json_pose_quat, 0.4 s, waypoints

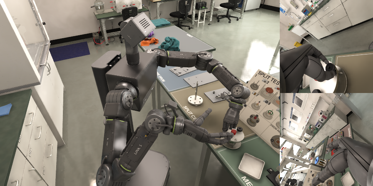R 476 -273 409, 69 73 5, 71 -65 -27, 81, tips 13 -10 103, 18 89 104, 3 90 105, -11 90 102, -24 88 86. L 538 21 95, 0 -1 -100, 21 98 -1, 13, tips 14 -21 104, 13 -55 105, 6 -37 58, -8 -35 52, -18 -34 47. Base. Camera 434 -729 852, -36 72 -60, 92 39 -8
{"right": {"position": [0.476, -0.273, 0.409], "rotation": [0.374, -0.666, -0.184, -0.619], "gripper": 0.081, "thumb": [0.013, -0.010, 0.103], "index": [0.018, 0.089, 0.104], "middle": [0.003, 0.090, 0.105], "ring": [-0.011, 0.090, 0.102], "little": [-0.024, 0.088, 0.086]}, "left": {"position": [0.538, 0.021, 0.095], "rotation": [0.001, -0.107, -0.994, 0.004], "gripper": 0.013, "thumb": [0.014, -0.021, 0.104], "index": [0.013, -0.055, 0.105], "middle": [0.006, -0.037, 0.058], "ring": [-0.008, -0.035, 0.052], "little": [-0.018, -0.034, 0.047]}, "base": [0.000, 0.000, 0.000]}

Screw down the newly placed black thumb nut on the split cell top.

{"right": {"position": [0.475, -0.273, 0.409], "rotation": [0.373, -0.666, -0.185, -0.619]}, "left": {"position": [0.538, 0.022, 0.095], "gripper": 0.000, "thumb": [0.009, -0.037, 0.101], "index": [0.016, -0.041, 0.100], "middle": [0.006, -0.038, 0.058], "ring": [-0.008, -0.035, 0.053]}}
